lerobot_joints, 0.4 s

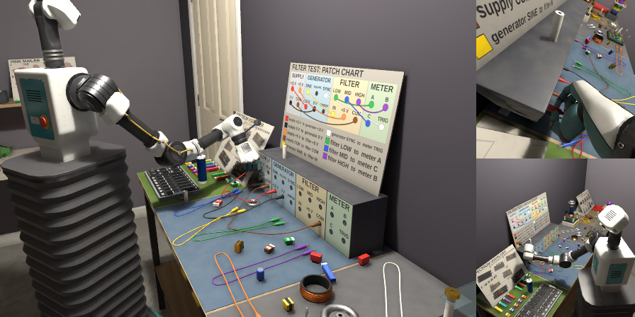R joints 34 16 66 -18 -100 120, 517 -469 98, 33 -3 -94, -57 -81 -17, 0, tips 17 35 106, 19 56 108, 7 45 62, -10 43 55, -22 42 50. Torso joints 446. Base. Camera -728 -1186 637, 80 52 -32, 53 -84 -3
{"j1.pos": 33.8, "j2.pos": 16.2, "j3.pos": 65.9, "j4.pos": -18.0, "j5.pos": -99.9, "j6.pos": 119.7, "grip.pos": 0, "thumb_x.pos": 17.2, "thumb_y.pos": 35.4, "thumb_z.pos": 105.6, "index_x.pos": 18.6, "index_y.pos": 56.0, "index_z.pos": 107.7, "middle_x.pos": 6.8, "middle_y.pos": 45.4, "middle_z.pos": 61.6, "ring_x.pos": -10.0, "ring_y.pos": 43.4, "ring_z.pos": 54.8, "little_x.pos": -22.3, "little_y.pos": 42.2, "little_z.pos": 50.4, "t1.pos": 445.7, "forward.pos": 0.0, "left.pos": 0.0, "turn_left.pos": 0.0}

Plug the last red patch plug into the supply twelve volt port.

{"j1.pos": 36.5, "j2.pos": 16.4, "j3.pos": 61.4, "j4.pos": -18.1, "j5.pos": -97.7, "j6.pos": 119.5, "grip.pos": 0, "thumb_x.pos": 21.1, "thumb_y.pos": 53.6, "thumb_z.pos": 95.5, "index_x.pos": 22.6, "index_y.pos": 38.0, "index_z.pos": 94.7, "middle_x.pos": 6.8, "middle_y.pos": 45.4, "middle_z.pos": 61.6, "ring_x.pos": -10.2, "ring_y.pos": 43.5, "ring_z.pos": 55.4, "little_x.pos": -21.9, "little_y.pos": 42.0, "little_z.pos": 51.1, "t1.pos": 445.7, "forward.pos": 0.1, "left.pos": 0.0, "turn_left.pos": 0.0}
